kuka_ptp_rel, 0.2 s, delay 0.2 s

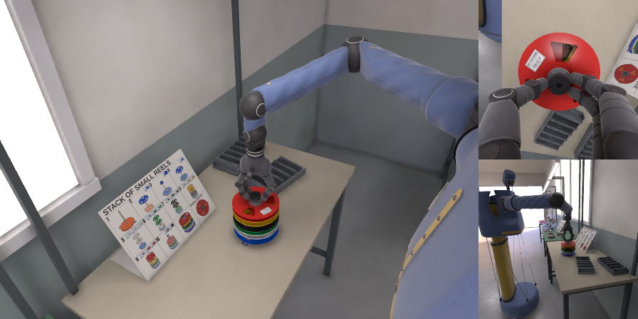R joints 91 44 -101 111 -80 -3 146, 694 -227 187, 0 1 -100, 98 19 0, 39, tips 0 -31 177, 15 30 178, -15 30 178. Torso joints 837. Base. Camera 208 611 1040, 45 -68 -58, -85 -52 -4

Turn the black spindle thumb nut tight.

PTP_REL {A1 1.24, A2 -0.14, A3 -1.53, A4 0.01, A5 0.95, A6 0.69, A7 -20.42}
GRIP(39.6)
SET_torso({t1 -2.5})
